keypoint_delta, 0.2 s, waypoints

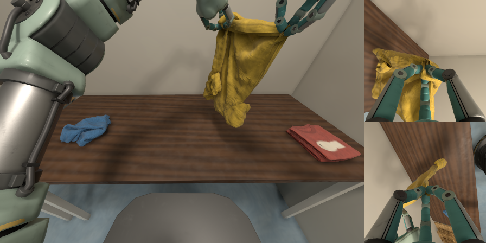R 238 12 344, 6 88 46, -79 32 -52, 1, tips 0 -8 146, 7 5 148, -7 6 146. L 136 11 534, 54 50 67, 9 -83 55, 4, tips 0 7 147, 8 -7 146, -11 -7 146. Base. Head 0 40. Camera 1293, 0 65 76, 100 0 0

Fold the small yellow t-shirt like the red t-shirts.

R508493496541484522470514480t500531477i461477460m535478464 L520496500507458522500525485t500467475i464523464m535522466
